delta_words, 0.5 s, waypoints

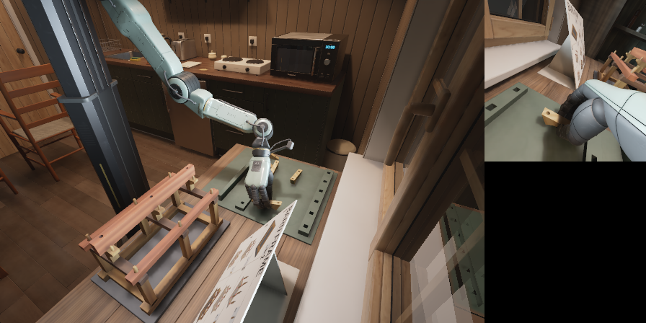R 80 597 597, 21 97 -14, -46 -2 -89, 12, tips 19 38 149, 31 68 150, 8 70 150, -14 48 74. Base. Camera 594, -1 57 82, 100 2 0

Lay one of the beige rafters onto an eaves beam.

R up 21 tipaway 0 close 12t503523492i498487495m499489495r500502494 B500500500
